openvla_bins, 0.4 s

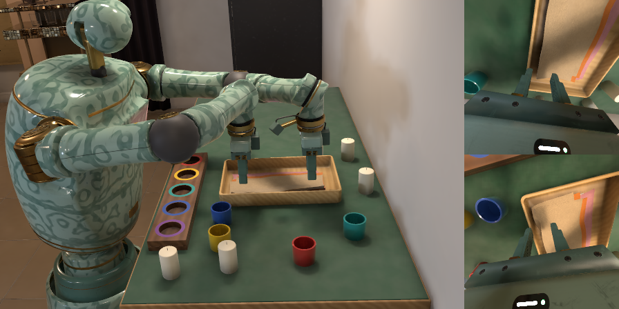R 29 50 1229, 6 87 48, 5 -49 87, 36. L 199 40 1215, 10 87 48, 7 -49 87, 37. Base. Camera 1467, -8 -90 -44

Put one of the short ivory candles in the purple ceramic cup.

120 112 93 116 104 116 117 130 92 133 116 103 117 115 128 128 128
